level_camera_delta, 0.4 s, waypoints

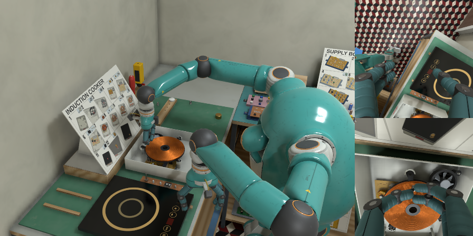R -118 895 1170, 0 100 5, 15 -5 99, 0, tips 0 -9 129, 12 8 131, -12 4 129. L 74 778 708, 1 100 0, -99 1 -12, 78, tips 0 48 146, 12 -47 147, -12 -47 147. Base. Camera 976, 0 55 83, 100 -1 0

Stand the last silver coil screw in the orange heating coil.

R497510497500499501501t500503499i500496498m500500500 L500500500500500500501t500500500i500500500m500499500
